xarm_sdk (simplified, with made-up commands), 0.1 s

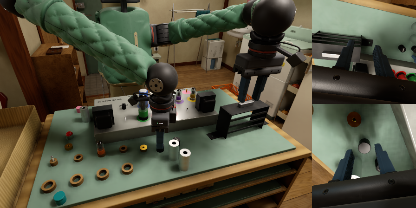R 855 2 57, 0 0 -100, -95 31 -1, 40. L 908 246 209, 0 0 -100, 0 -100 0, 36. Base. Camera 1303 -129 470, -83 22 -51, 25 97 0
right.set_servo_cartesian([854.5, 2.5, 56.9, -179.7, -0.2, -107.8])
right.set_gripper_position(311)
left.set_servo_cartesian([908.1, 246.1, 209.4, 179.9, -0.1, -0.1])
left.set_gripper_position(282)
base.move(0.0, 0.0, 0.0)

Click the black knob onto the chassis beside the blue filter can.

right.set_servo_cartesian([853.9, 3.7, 48.0, -179.7, -0.2, -107.8])
left.set_servo_cartesian([908.1, 246.3, 209.3, 179.9, -0.1, -0.1])
base.move(-0.1, 0.1, 0.0)
